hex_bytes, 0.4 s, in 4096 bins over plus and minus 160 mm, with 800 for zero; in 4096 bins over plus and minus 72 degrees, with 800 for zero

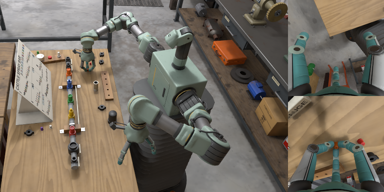R -218 1254 1472, 0 100 0, 72 0 70, 13, tips 0 -14 147, 12 7 146, -13 7 146. L 80 939 650, 0 100 0, -39 0 92, 142, tips 0 82 147, 71 -41 147, -71 -41 147. Base. Camera 2154, 9 70 71, 99 -13 0

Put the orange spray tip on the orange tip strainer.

800800800800800800FFF80082C7ED7D27E67E882E7E67E8800800800800800800000800800800800800800800800800800800800
